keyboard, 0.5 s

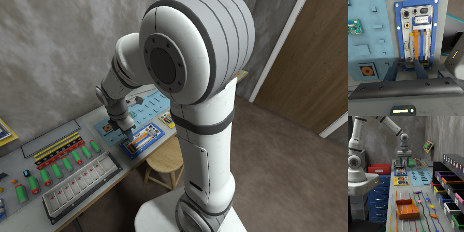R -198 510 368, 0 100 0, 71 0 -70, 41. Camera 557, 0 73 68, 100 0 0

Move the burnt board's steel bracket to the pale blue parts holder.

> a60 f3 w70 x10
